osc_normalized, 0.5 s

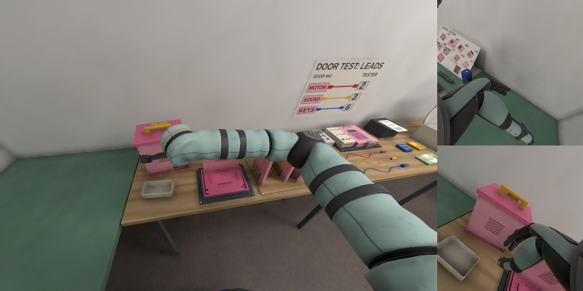R 523 61 148, 5 20 -98, 100 -4 4, 23, tips 12 22 104, 20 57 106, 5 58 105. L 363 441 410, 73 47 -50, 66 -67 33, 81, tips 13 10 103, 18 -89 104, 3 -89 105. Base. Head -10 32. Camera 172 -14 527, 73 -15 -67, -17 -98 3

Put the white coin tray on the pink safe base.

[-0.132, 0.388, -0.331, 0.543, 0.022, -0.031, 0.43, 0.000, 0.000, 0.000, 0.000, 0.000, 0.000, 0.000, 0.000, 0.000, 0.000, 0.000, 0.000, 0.000, 0.000, 0.000, -1.00, 0.000, 0.000, 0.000, 0.000, 0.000, 0.000, 0.000, 0.000, 0.000, 0.000, 0.000, 0.000, 0.000, 0.000]
